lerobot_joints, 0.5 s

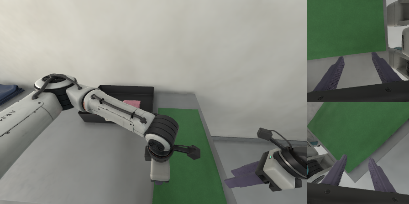R joints 72 94 -90 135 97 -66 1, 266 -277 107, -4 35 -93, 58 -75 -31, 57. L joints 86 12 -97 122 83 -85 22, 268 -1 109, -2 -1 -100, -100 -4 2, 73. Torso joints 396. Base. Head 6 43. Camera 153 8 570, 73 7 -68, 10 -100 0
{"right_j1.pos": 72.2, "right_j2.pos": 93.7, "right_j3.pos": -89.8, "right_j4.pos": 135.1, "right_j5.pos": 96.8, "right_j6.pos": -65.5, "right_j7.pos": 0.7, "right_grip.pos": 45, "left_j1.pos": 85.6, "left_j2.pos": 12.4, "left_j3.pos": -97.1, "left_j4.pos": 121.6, "left_j5.pos": 83.2, "left_j6.pos": -84.7, "left_j7.pos": 21.9, "left_grip.pos": 57, "t1.pos": 395.8, "forward.pos": 0.0, "left.pos": 0.0, "turn_left.pos": 0.0, "pan.pos": 5.7, "tilt.pos": 43.0}

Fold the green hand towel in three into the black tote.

{"right_j1.pos": 75.1, "right_j2.pos": 80.8, "right_j3.pos": -85.6, "right_j4.pos": 132.3, "right_j5.pos": 90.4, "right_j6.pos": -75.5, "right_j7.pos": -4.0, "right_grip.pos": 48, "left_j1.pos": 86.8, "left_j2.pos": 12.8, "left_j3.pos": -95.5, "left_j4.pos": 115.2, "left_j5.pos": 85.2, "left_j6.pos": -85.4, "left_j7.pos": 14.9, "left_grip.pos": 54, "t1.pos": 396.0, "forward.pos": -0.3, "left.pos": 0.0, "turn_left.pos": 0.0, "pan.pos": 5.8, "tilt.pos": 42.9}
